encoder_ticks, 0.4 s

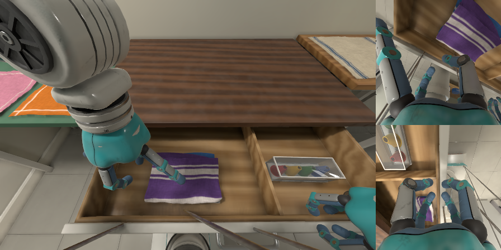R joints 51 59 -116 144 26 -70 -22, 127 -261 864, -3 1 -100, -69 73 2, 28, tips 0 -23 122, 18 0 122, 0 18 122, -18 0 122. L joints 61 32 -89 121 -108 82 87, 213 102 911, -23 6 -97, 94 -26 -23, 24, tips 0 19 123, 96 0 108, 0 -19 123, -95 0 110. Torso joints 575. Base. Head -1 56. Camera 146 -2 1157, 56 -1 -83, -1 -100 0
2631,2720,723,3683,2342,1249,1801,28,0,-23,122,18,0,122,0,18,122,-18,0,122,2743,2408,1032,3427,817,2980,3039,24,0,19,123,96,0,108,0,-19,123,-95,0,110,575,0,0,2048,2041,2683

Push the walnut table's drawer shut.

2774,2554,426,3682,2157,1271,2110,29,0,-21,123,22,0,123,0,21,123,-21,0,123,2744,2407,1031,3427,816,2980,3041,24,0,19,123,96,0,109,0,-19,123,-96,0,108,576,0,0,2048,2040,2683
